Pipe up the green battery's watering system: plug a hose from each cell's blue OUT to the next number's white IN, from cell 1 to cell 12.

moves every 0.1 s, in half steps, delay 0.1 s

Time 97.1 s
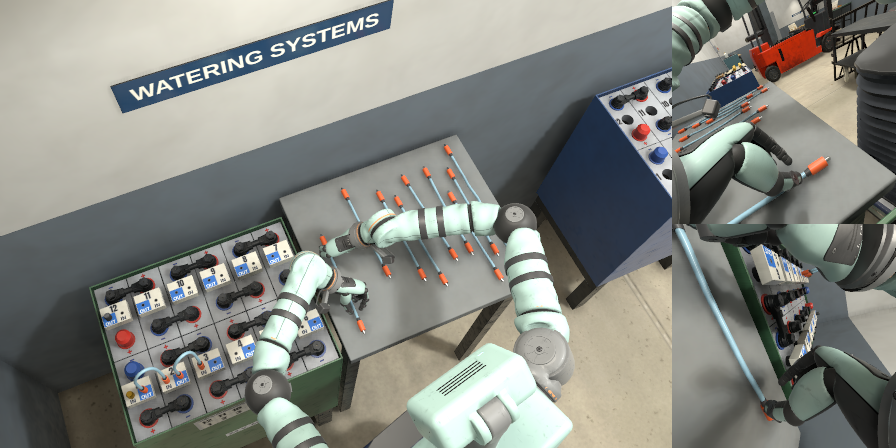C564 R503875417479590539408495460014t513521604i512558605m506536562e603816405 L518874377511593466407497462005t513473605i513448605m506463562e472826315

R486526519 L508534479
R489526513 L504530483
R494520503502498500500 L501520492
R498512500 L502512496
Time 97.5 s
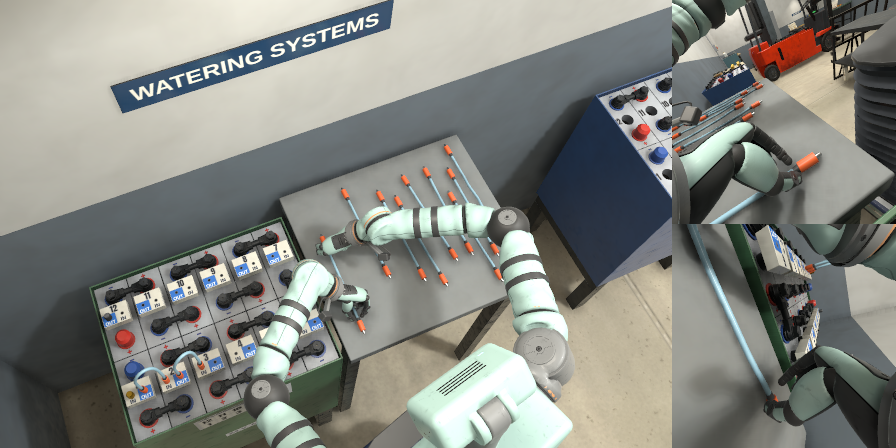C564 R501881420478590538409495459014t513521604i512558605m506536562e600819404 L519881374511593466408497462005t513473605i513448605m506463562e471830314

R500508498 L502508496
hold
Lt499500500
Rt501500501
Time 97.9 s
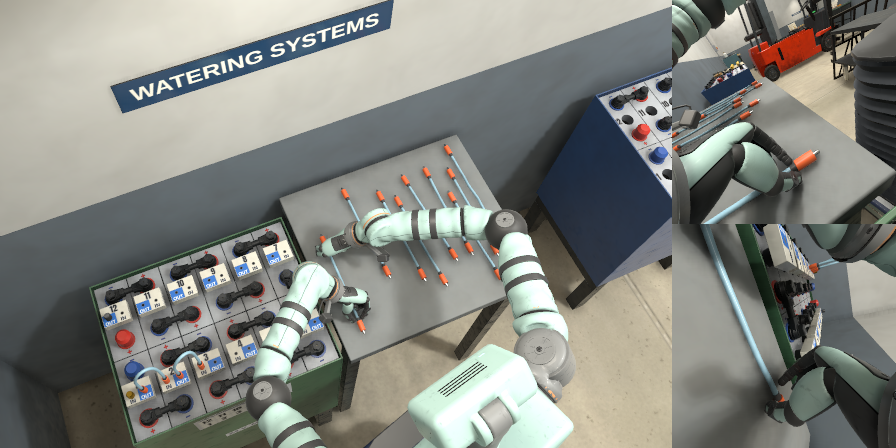C564 R500883420478589539409496458014t512521604i512558605m506536562e599821404 L520882374511594467408497462004t513473604i513450605m506463562e472831314

Rt502500501 Li499498501
Rt501502500i500497500 Lt499500500
R500504500t501505500i500496500 Li499497501
R500506500i500496500
Rt502504500i500496500 Lt499499500
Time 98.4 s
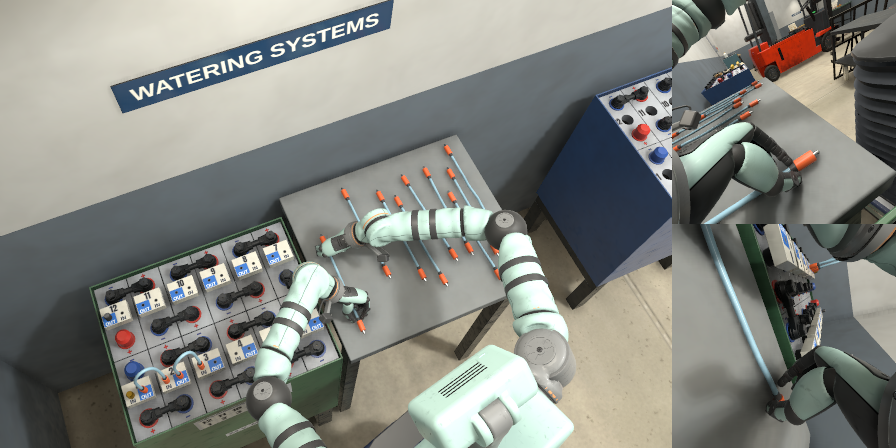C564 R500883420478589539409496459011t510523604i513556605m506536562e599821404 L520882374511594467408498462004t513474605i513450605m506463562e472831314

Rt503504500i501496500 Li499496501
Rt503505500i501496500
Ri501495500 Li499495501
Rt503505500i501495500
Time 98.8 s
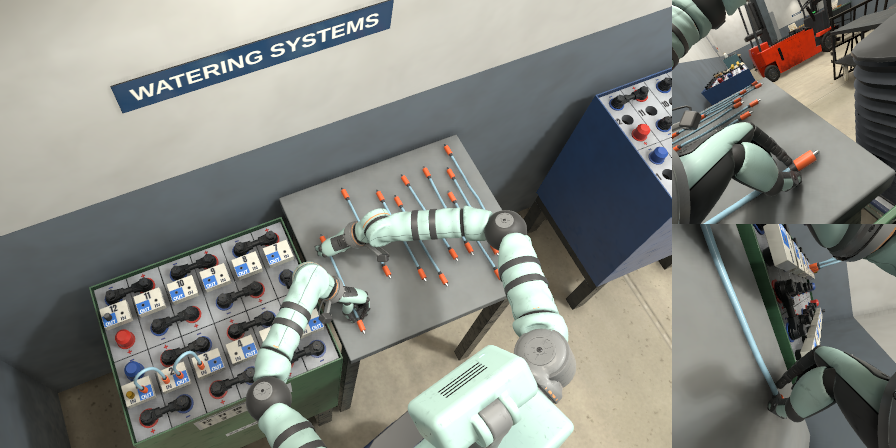C564 R500883420478589539409496458006t510526604i513553605m506536562e598821404 L520882374511594467408498462004t513473605i513450605m506463562e472831314

R502504498t502505500i500494500 L498506498
R502500500t502505500i501493500
R502496500t502505500i501492499
R502488500t501503500i501492499 Li499495501
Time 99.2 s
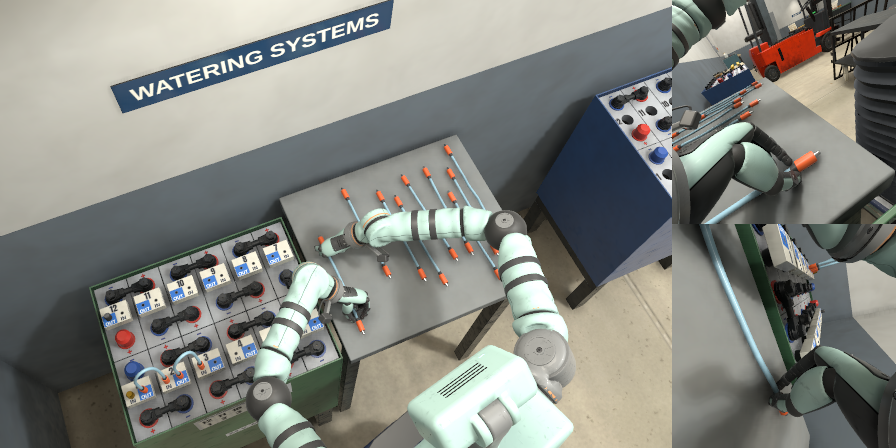C564 R500882420478589539409496458000t512531605i513550607m506537562e599821404 L520882374512594466407498462004t513473605i513449605m506463562e472831314

R502482500t502507498i502489497
R502482498t502514495i503483494m500500498 Li499494501
R500488496t502513496i503485495m500500497
Rt501512496i502487495 Li498494501
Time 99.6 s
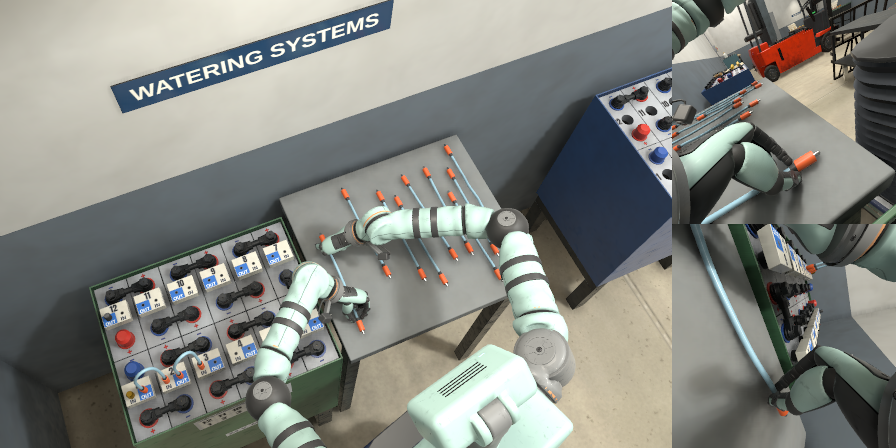C564 R501880420478589539409496459000t512531605i514547606m506537561e599819404 L520882374511593466407498462004t513473605i513449605m506463562e472831314

R500496498m500500497
Lt498501500i498494501
Rm500500497
hold
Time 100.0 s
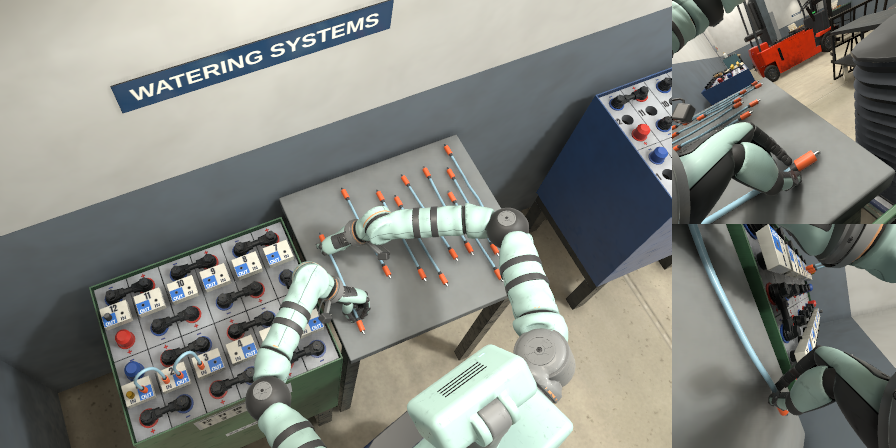C564 R500880420478589539409496459000t512531605i514548607m506537558e599819404 L520882374511593466407498462004t513473605i513448605m506463562e472831314

hold
R500498500m500500498
hold
hold
Rm500501498 L498504496t499499500i499496501
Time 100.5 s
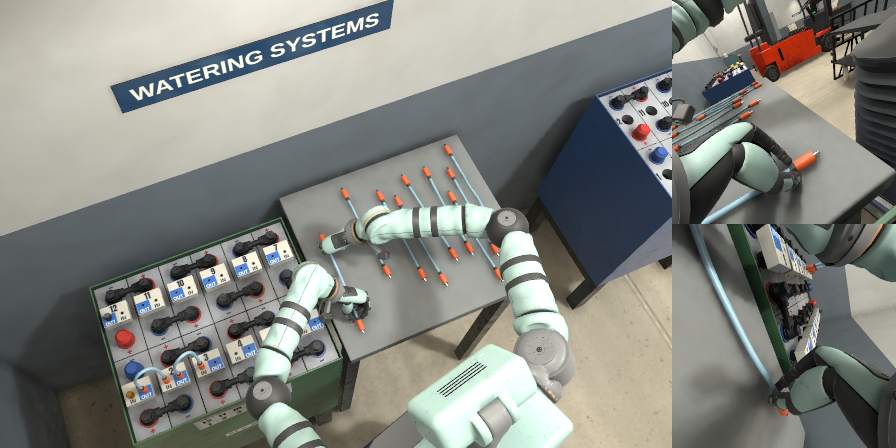C564 R500880421478589539409496459000t512531605i514548606m506537554e599819404 L520882374511594466407498462005t513473605i513448605m506463562e472831314

Lt499495500i500503501
Lt500495500i500504500
Lt500495500i500506500
L498504496t501495500i501507500
Lt501496498i501506498
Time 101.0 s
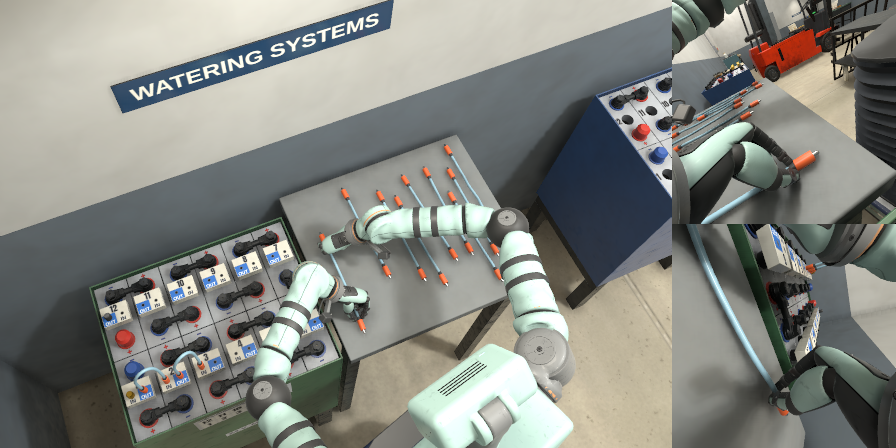C564 R501880421478590539409496459000t512531605i514548606m506538553e599819404 L520882375512594467407498462000t512469605i513450606m506463562e472831314

Lt502486496i503514495m500500498
Lt502479492i504522491m500500497
L498502496t502478491i504523490
L497500494m500500497
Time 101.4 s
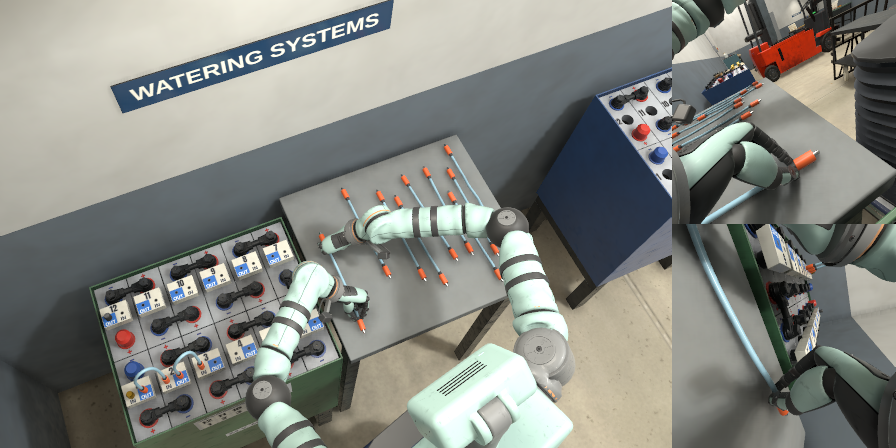C564 R500880421478590539409496459000t512531605i514548606m506538553e599819404 L520882375512593466407498462000t513468605i514451606m506463560e472831314

L498496496
L498492496m500500497
Lt502481493i504520492
Lt501487496i502515495m500500497
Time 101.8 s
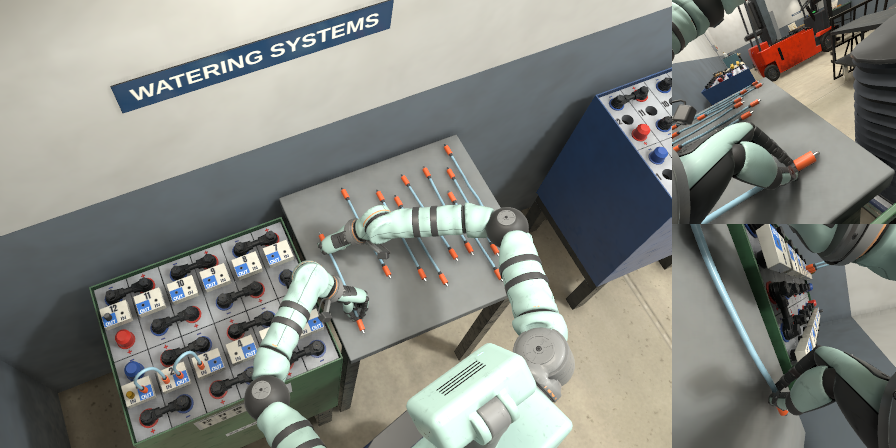C564 R500880421478590539409496459000t512531605i514548606m506538553e599819404 L519882374511593466408497462000t512468605i513451606m506463557e472831314

Lt501489497i502513496
Lm500500498
R500496496t502513496i503484495 L500494496t502486495i503515494m500499498
R499484494498500498500t502520492i504477490m500500501 L500482496502500502500t502479491i504523490m500499499
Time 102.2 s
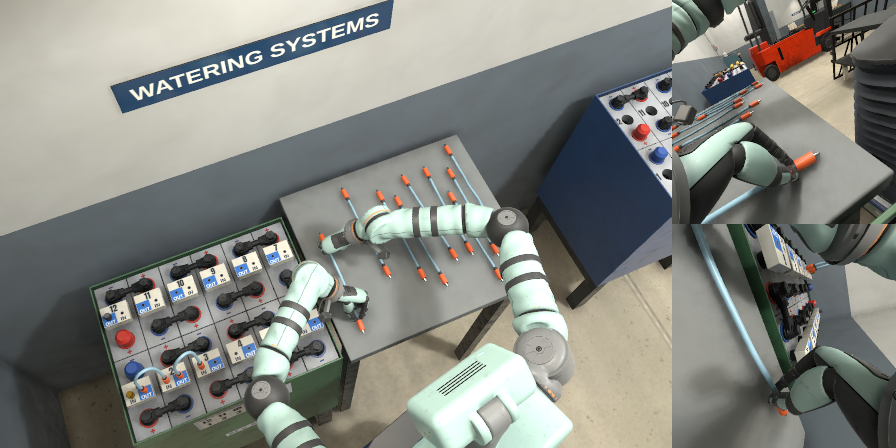C564 R500880421478590539409496459000t512531605i514548607m506538553e599819404 L519881374511593466408497462000t512468605i513451607m506463554e471830313

R499470492t503524489i504473487 L499470492t503475489i505526488
R497456488494502497500t502526489m499500500 L494454484505500506500i504527487e477468492
R492442483489506493500m500500499 L488442477509504511500t503473487i505529486m500500499e466454485
R485430473483510490500t503525489 L474430464514510517500t504468483i506533481
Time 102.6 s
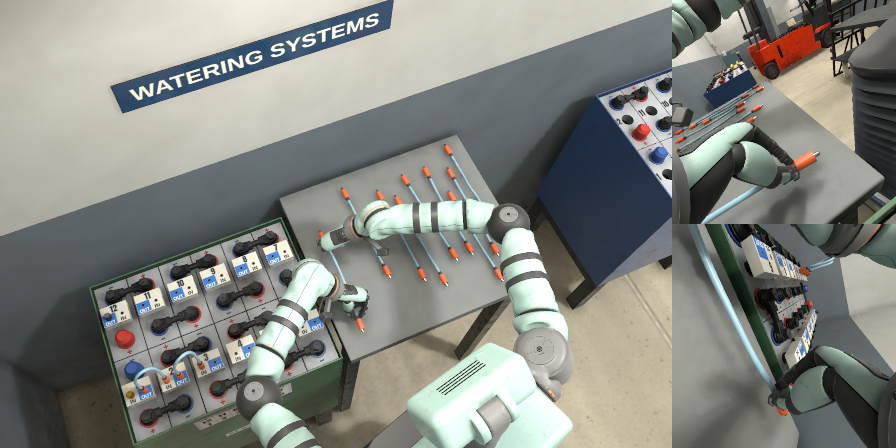C564 R500871419482592535408497461000t512531605i514547606m505538553e599814405 L518872372506595470407494463000t513468605i514452607m506462553e466823311

R478424464479514488500i505473487 L459422452516512523500t505464479i508537477
R474428458477518488500 L448426445519514526500t506461475i509540473
R470438455475518486500e453458490 L444438445521516528500t507458471i510542468
R467448453475518486500e449462487 L440446445521514528500t508455467i511545464
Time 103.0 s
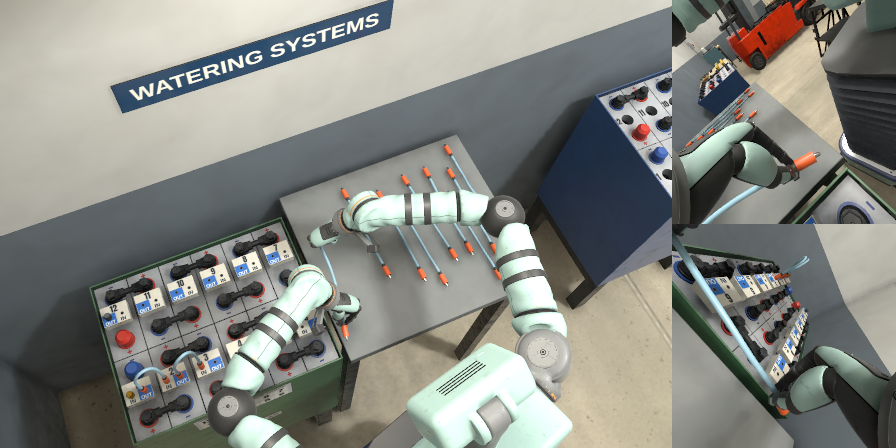C564 R495858412492597521404499471000t512531605i513547606m506538553e594806404 L509859363487598483406483470000t513467605i513452607m506462553e457813304

R468454455475518488500 L437454448521512528500
R466460455475518490500 L435460450521512526500
R464468455473518491500 L433466450523512526500i511545463
R462474455473520491500 L429470455525510526500
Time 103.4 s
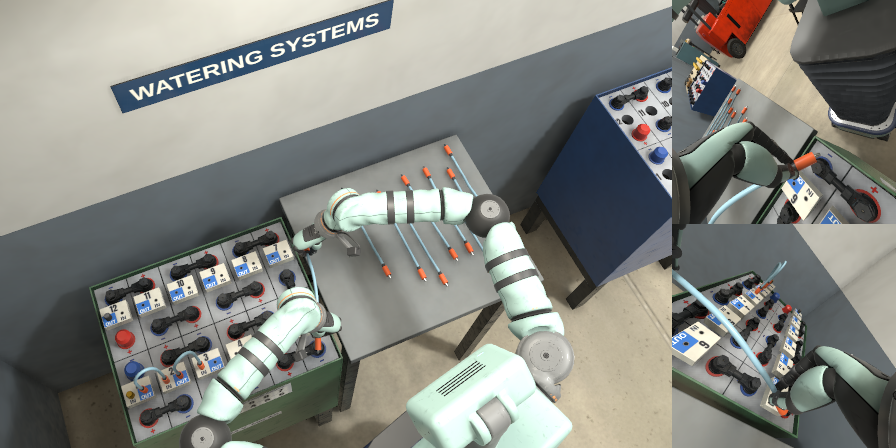C564 R488849401503600502401503485000t512531605i513547606m506538553e583799401 L494850352467594502409468474000t513466605i513451607m506462553e448803290

R460478458473518493500 L428478461525506526500
R463486469477514494500 L435486474522504522500
R470492481482512498500 L448492485517504514500
R485496491 L471494495509502509500t507459470i511545466
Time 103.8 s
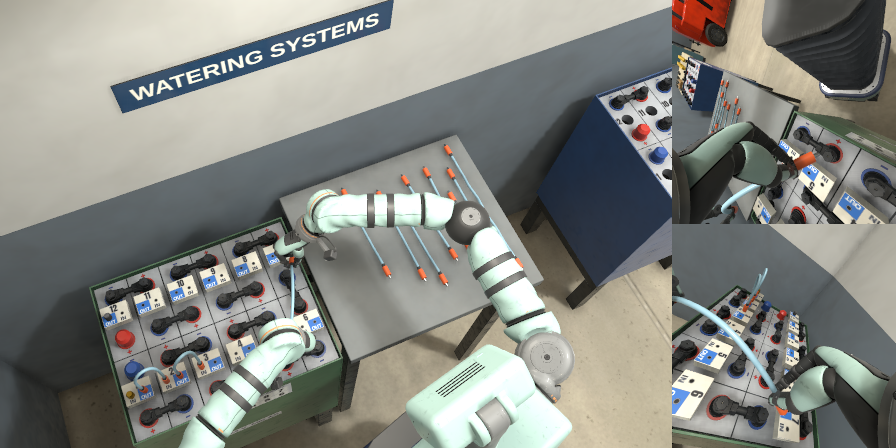C564 R479845393508598482400507496000t512531605i513547606m506538553e573798397 L479845346452585521414458471000t513465604i513450607m506462553e442801273

R498498498498502500500 L492496499502500504500t506464477i509541474m500500499
Lt504470484i507535481m500499498
Lt503477489i505528487
Li505528487m499500500
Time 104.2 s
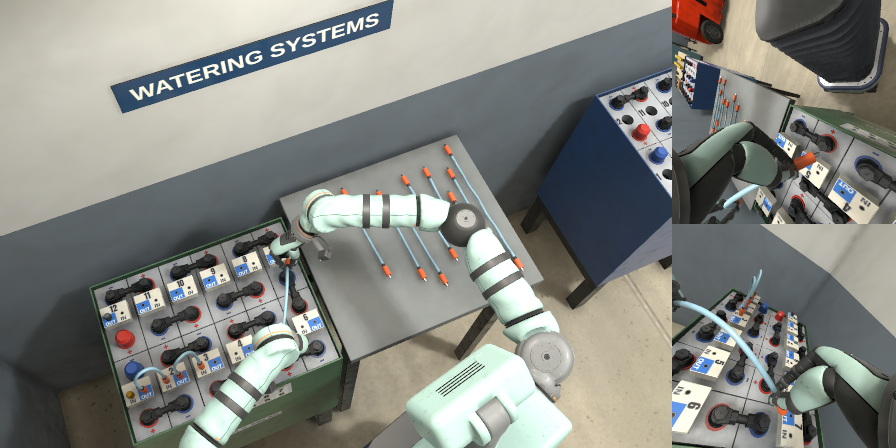C564 R478845392508598479400507498000t512531605i513547606m506538553e570798396 L476845346450583523415457471000t513466605i513450607m506462551e441801269

Lm500501501
R504496498 L504498502
R506496499
L504498502
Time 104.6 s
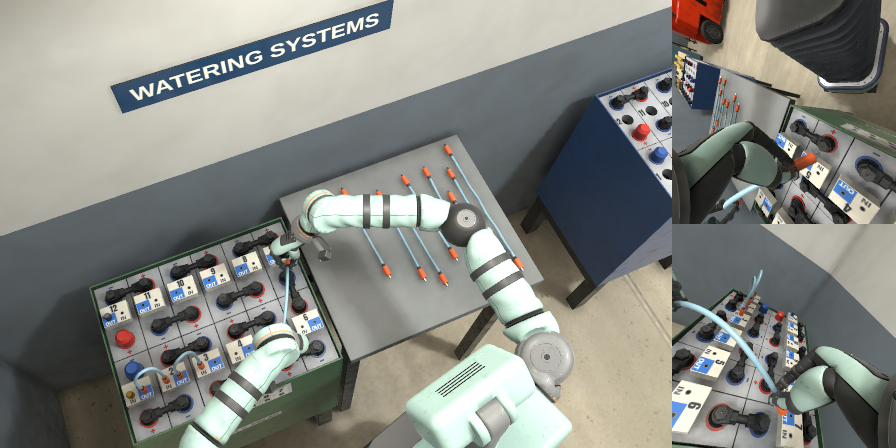C564 R478845392508598480400507498000t512531605i513547606m506538553e571798396 L476845346450583523415457471000t513467605i514451607m506462552e441801269

hold
hold
hold
B499503498
B496511491
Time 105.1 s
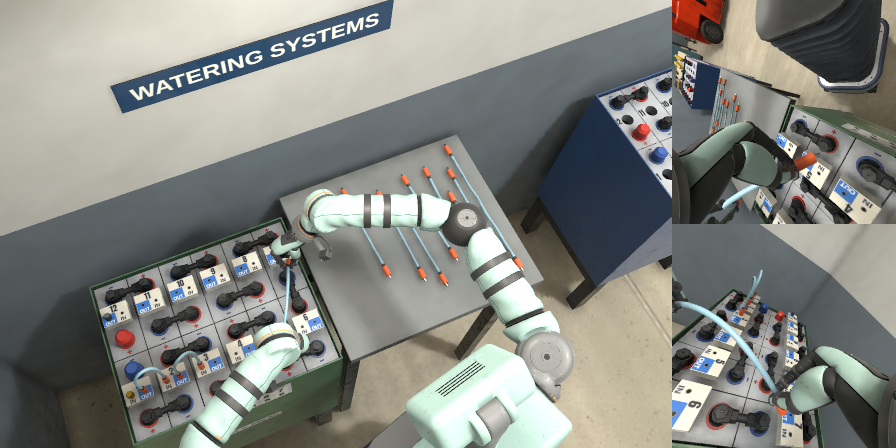C564 R478845392508598479400507498000t512531605i513547606m506538553e571798396 L476845346450583523415457471000t513467605i514451607m506462552e441801270

B493522482
B489533473
B486543466
B483550460
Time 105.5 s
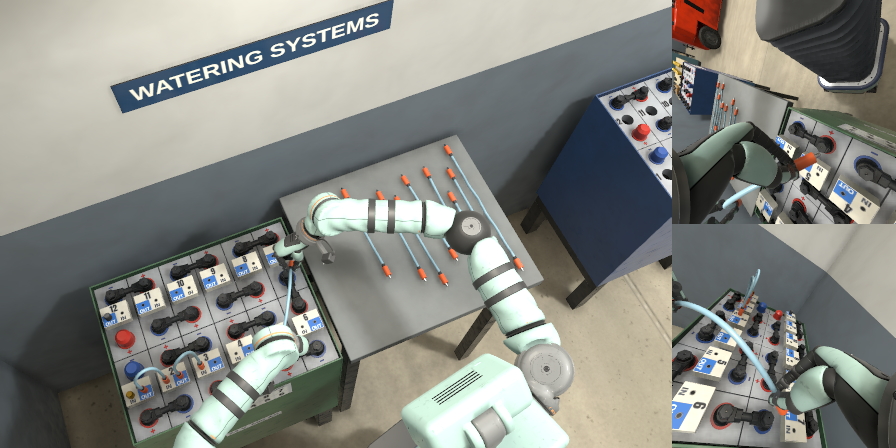C564 R480845390506598479400507503000t512531605i513547606m506538553e572798388 L476845344451583525413456475000t513467605i514451607m506462552e435801268

B482556455
B482559452
B482560451
B482558453
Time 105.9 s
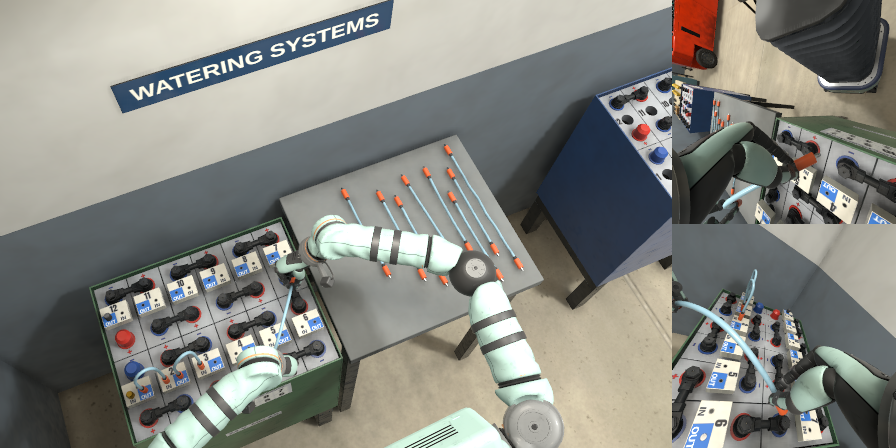C564 R481845380504598479402507516000t512531605i513547606m506538553e572798366 L470845334455583532411457487000t513467605i514451607m506462552e421801266

B482555457
B484548462
B487539468
B490529476
